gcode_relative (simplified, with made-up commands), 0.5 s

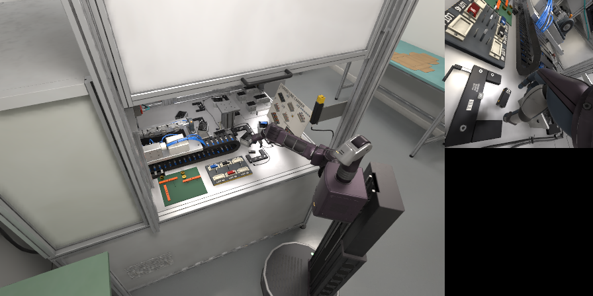R 469 -513 66, 3 -11 -99, 99 15 2, 40, tips 13 3 105, 13 75 106, 5 37 62, -8 34 55, -18 33 50. Base. Camera 360 761 1252, 19 -70 -69, -97 -26 0

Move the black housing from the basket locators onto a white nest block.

G91 G1 X14.6 Y0.3 Z-9.5 A-0.6 B-0.6 C4.2 S39.7
